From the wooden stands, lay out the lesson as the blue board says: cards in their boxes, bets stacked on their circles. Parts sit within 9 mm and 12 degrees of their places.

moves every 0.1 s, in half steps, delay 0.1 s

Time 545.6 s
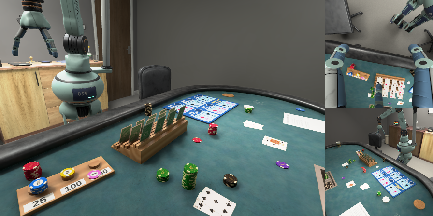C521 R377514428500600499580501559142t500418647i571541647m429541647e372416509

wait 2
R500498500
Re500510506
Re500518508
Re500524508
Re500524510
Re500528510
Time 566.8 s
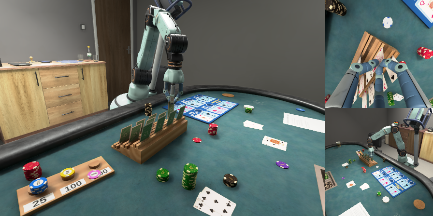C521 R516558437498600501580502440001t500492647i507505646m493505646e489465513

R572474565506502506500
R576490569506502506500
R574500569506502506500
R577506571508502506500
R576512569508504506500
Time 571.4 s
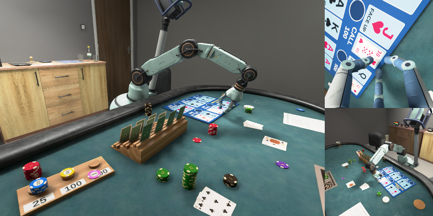C521 R599589489472593525569537438030t500477647i520512647m480512647e540504505

R488488488498500498500t500503499i496497498m504498498
R472476474496498496500m504497498
R450466456496498494500i497498499m503498499
R434462442494498492500t500502499i498499499m502499499
R426460433494498490500
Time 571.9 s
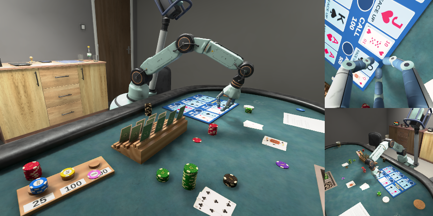C521 R589582480476595521572532438022t500480646i516509645m484509645e531494504

R424458433494496490500t500498501i502501501m498501501
R424460431492496492500t500501500i499499500m501499500
R426464433492498492500t500501500
R428464433492498492500
R426464433492498492500
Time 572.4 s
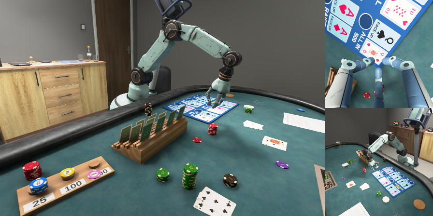C521 R569572461485598514576521438020t500481646i515509645m484509645e515480503

R426464433492496492500t500499501i502501501m498501501
R426466431492496494500
R425466429492498494500
R426468431494498492500
R426468433492496492500
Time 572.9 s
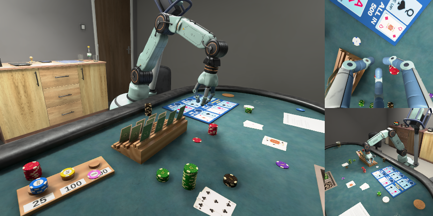C521 R548562442492599508578511439023t500480647i517509646m483510646e502473503

R424470431492496492500
R424472431492498492500
R428478433492498494500
R442486448494498494500
R462498466496498496500
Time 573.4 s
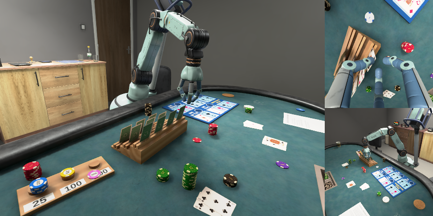C521 R529556424500600501580501441023t500480647i517509646m483510646e495471501

R482502482
hold
hold
R500500502
hold
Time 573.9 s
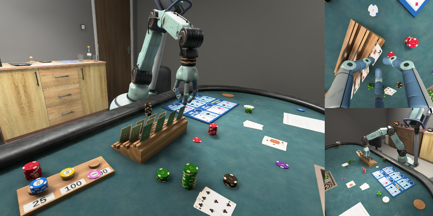C521 R527556422500600500581500441023t500480647i517509646m483510646e494471500

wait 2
R500508502498502500500
R498516504t500505500i496498500m503498500
R498526502
R498530502t500505500m504498500
R498524502t500505500i496498500m504498500
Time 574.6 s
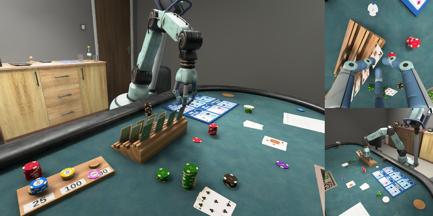C521 R526560423500600499580499440017t500484647i514508646m485508646e495472500

R496512504t500505500i496498500m504498500
R490504506t500505500i496498500m504498500
R488500508t500505500i496498500m504498500
R488498510t500505500i496498500m504498500
R488494510i496497500m504498500
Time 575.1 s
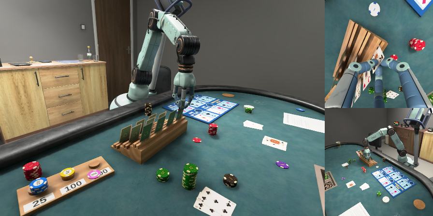C521 R525562424500600499580499441006t500490647i510506647m490506646e494471501

R492478506t500500499i500499500m504497500
R500462508500500502500t500499499m505497499
R512456534502500504500t500504499i497498499m502498499
R522464566504502506500t500507498i495497498m502498498
R527480588506502506500
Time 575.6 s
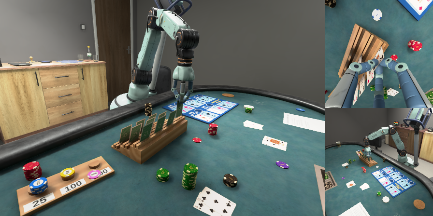C521 R525555430499600500580501440001t500491647i508505647m494505647e492467509

R531494600506502506500t500505498
R531506602506502506500m502497498
R531512604508504506500
R533516602508504506500
R533518602508502506500
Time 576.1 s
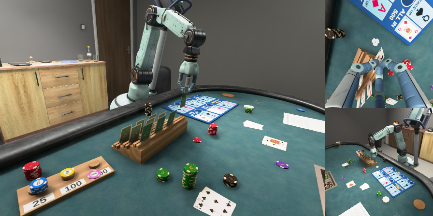C521 R533555458493600505578509438001t500493647i507505647m493505647e488463521

R531520600506502506500
R531520600506502506500
R531522600508504506500
R531524600508504506500
R533526600508502506500
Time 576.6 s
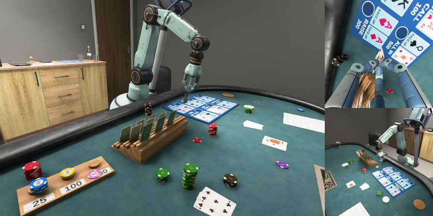C521 R542560486487599510576517437001t500493647i507505647m493505647e486461526

R533526600508502506500
R531528600506504506500
R531530598506504506500
R531532596508502506500
R531532592508502506500
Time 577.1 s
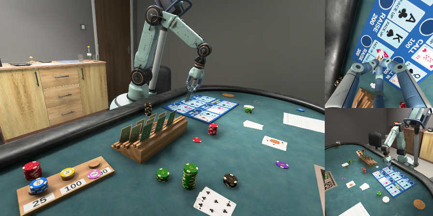C521 R551568513481597515573524436001t500493647i507505647m493505647e492463525

R525530574506502504500
R518524548504502502500
R508514524
R502506506
hold
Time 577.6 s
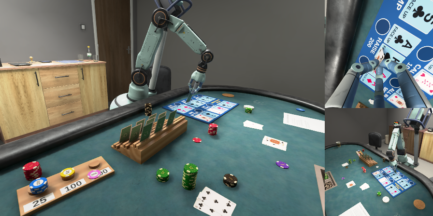C521 R555574527478596518571529436001t500493647i507505647m493505647e497464525

hold
hold
R502498504502500500500
R504498506t500503498i497497498m501497499
R502502504t500501500i499499500m500499500
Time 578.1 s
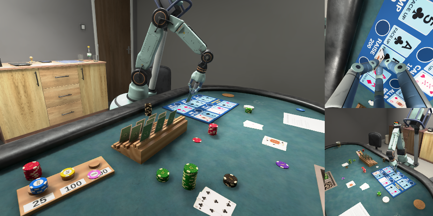C521 R556574528478596519571529436001t500493647i507505647m493505647e498465525

R500504502t500499500i501501500m499501500
Rt500497500i503502500m497502500
R502504498t500495500i505503500m495503500
R510512492504500502500t500484499i513506500m486507500
R520520484506500506500t500487499i511505500m489505500
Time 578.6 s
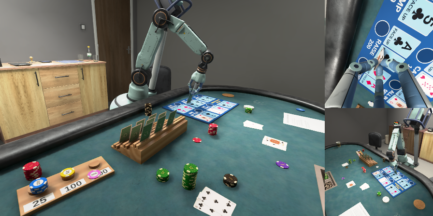C521 R556575528478595521571530437013t500485648i512509647m488508647e500465524

R524524480506500508500
R524526480506500506500
R522528480504500504500
R520532480502500504500
R520536482
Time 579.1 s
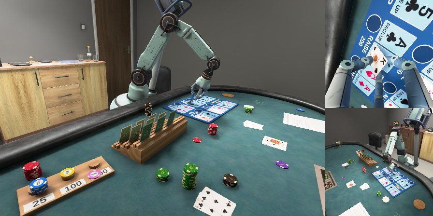C521 R562583522472593525569538438031t500476647i520512647m480512647e512472521

R518536484
R512528490t500501500
R510520492
R510510490
R514504488
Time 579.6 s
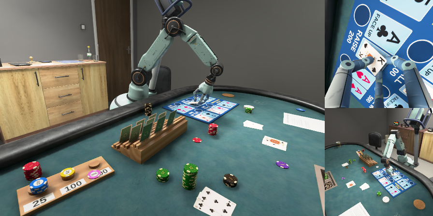C521 R566589519472593525569538438030t500477647i520512647m480512647e518476519

R516498486
R516496484
R510498490
hold
hold
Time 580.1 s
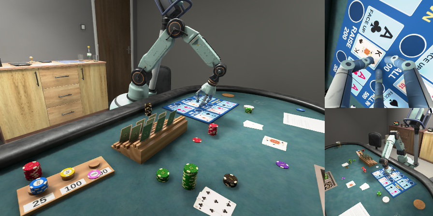C521 R569589516472593525569538438030t500477647i520512647m480512647e520478518

R490488488500500498500i499499499m501499500
R478474472498500496500t500503499i495497498m504498499
R460468454496498496500t500503500i498498500m503498500
R446468436496498494500t500503499i497498499m503498499
R439472424494498492500t500499500i501500500m499500500
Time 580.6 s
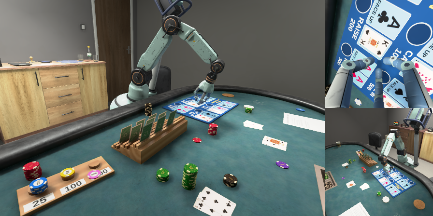C521 R561583507475594523571534438024t500480646i517510646m483510646e511472517

R437474422494498492500t500500501i500500501m500500501
R437476422494498494500t500500501i501500501m500500501
R437478422494498494500
R437480422492496494500
R435480420492496494500
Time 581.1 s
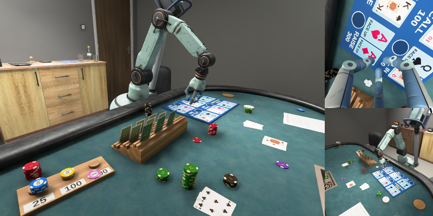C521 R546577487482597518574526438024t500480647i518510647m483510647e500467517

R437480420492498494500
R437482422494498494500
R437484422494498494500
R435484420492498494500
R435484418492496494500
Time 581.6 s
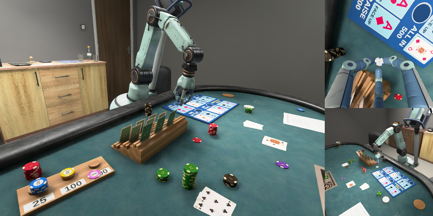C521 R526571463489599512577516438024t500480647i518510647m483510647e491464517

R437486420492496494500
R437486418492498494500
R437488418492498494500
R437490420494498494500
R437490420494498494500
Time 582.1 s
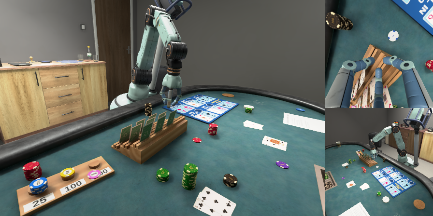C521 R510568443495600506579508439024t500480647i518510647m483510647e489465514

R437492420492498494500
R441496426492498494500
R452502442494498496500
R468506460496498498500
R486504480
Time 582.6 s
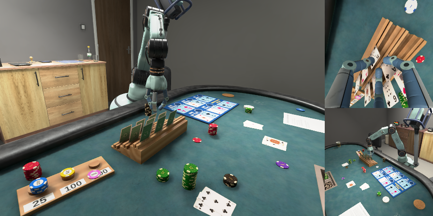C521 R494567424500600501581501441024t500480647i518510647m483510647e487468502

R496500494498500500500
hold
hold
hold
R500510498
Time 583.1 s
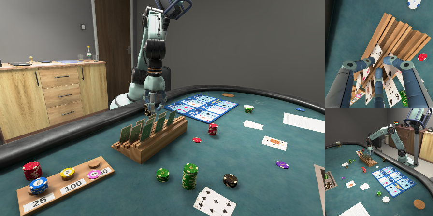C521 R493567423500600500581500441024t500480647i518510647m483510647e487468502

R500520498t500505500i495497500m505497500
R498528500
R498532500t500505500i495497500m505497500
R496524502t500505500i495497500m505497500
R494512504t500505500i495497500m505497500
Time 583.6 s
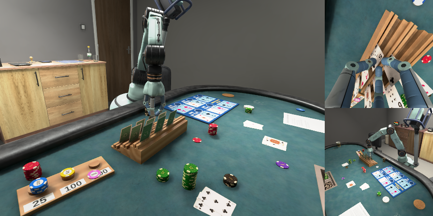C521 R493574423500600501581500441013t500485647i513507647m488507647e487470499

R490502508t500505500i495497500m505497500
R488500510t500505499i494497499m506497499
R488498510t500506499i494497499m505497499
R490496508t500503498i496498497m504498497
R494480504m504497497
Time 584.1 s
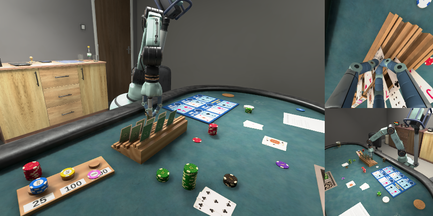C521 R490574425500600500581500441001t500491647i507505647m493505647e486469501

R500460506500500502500
R518448526500502502500
R536448550502502504500m503498498
R548454570504502504500
R553466580504502504500
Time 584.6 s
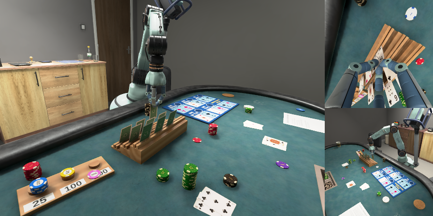C521 R496562435498600501580502440001t500491646i507504646m494504646e486464513

R557476584504502504500
R559482586506500504500
R559488586506500504500
R559492586506502504500
R559494586506502504500
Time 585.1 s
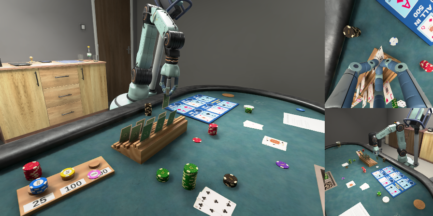C521 R511557456494600504579507439001t500491646i507504646m494504646e484461526

R559496586506502502500
R561498588504502502500
R561500588504502504500
R559502586506502504500
R561504586506502502500
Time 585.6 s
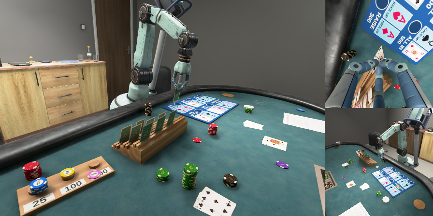C521 R529556482489599507577513438001t500491646i507504646m494504646e478459533

R561504588506502502500
R561504588506502504500
R561506586506502504500
R561510586506502504500
R561512586506502502500
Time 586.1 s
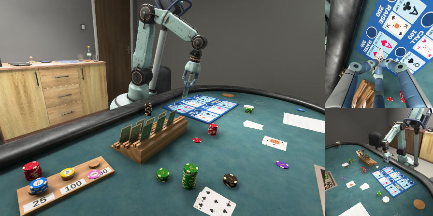C521 R546558506485598511576518437001t500491646i507504646m494504646e481460528

R561512586506502502500
R561514586506502504500
R561514586506502504500
R561518586
R561520586504502502500
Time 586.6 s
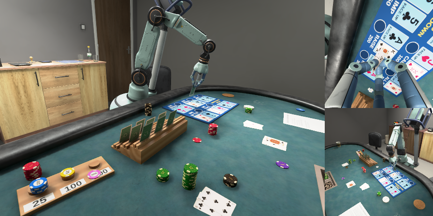C521 R562561529482597514574523437001t500491646i507504646m494504646e494463526

R561524588506502504500
R561526586506502504500
R559532582504502504500
R553538576504502504500
R540540556504502502500
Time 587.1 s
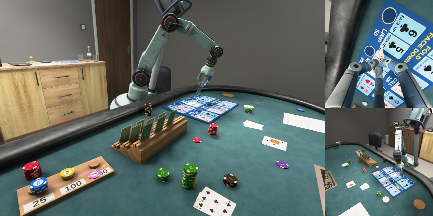C521 R576568550478596517572528436001t500491646i507504646m494504646e510469529

R524534534504502500500
R510520514
hold
hold
R500500500
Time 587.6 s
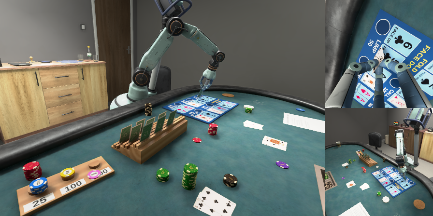C521 R581573557478596519571529436001t500491646i507504646m494504646e518473532

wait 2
R502506500
R504510500i498498499m502498499
R502510500t500501500i499499500m501499500
R500508500t500499500i501501500m499501500
Rt500497500i503502500m497502500
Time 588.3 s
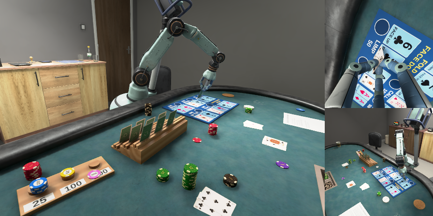C521 R581575557478596519571529436001t500490646i507505646m493504647e519474532

R502502498t500495500i505503500m495503500
R508506494502498504500t500487500i511506500m488506500
R514510488506498506500t500489500
R520516484506500506500i508504500m492504500
R522522482506500506500
